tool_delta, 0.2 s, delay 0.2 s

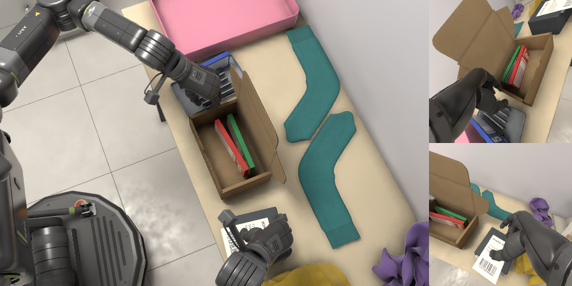R 102 1048 199, -18 91 36, 92 2 40, 40, tips 15 9 125, 15 85 125, 6 43 75, -10 40 66, -21 39 60. L -22 1109 519, 6 100 1, -96 5 26, 11, tips 15 -28 125, 15 -65 125, 6 -44 74, -10 -40 66, -22 -39 59. Base. Camera 1206, 0 94 35, 100 0 0

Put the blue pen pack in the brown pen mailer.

R500500500500500500499t500500500i500500500m501500499r500500500l499500500 L457523497498502534499t500500499i500500500m500500500r500500500l500500500 B500500500
